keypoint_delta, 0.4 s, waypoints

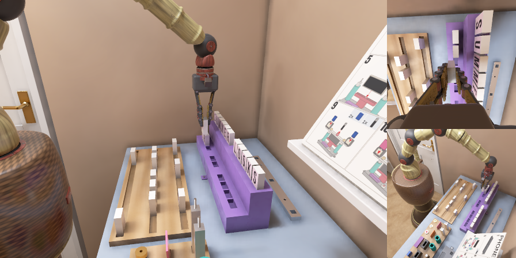R 38 323 884, -1 100 0, 99 1 13, 17. Base. Camera 1303, -1 38 93, 100 2 0

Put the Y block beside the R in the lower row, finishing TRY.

R514555498507501502497500501 B500500500
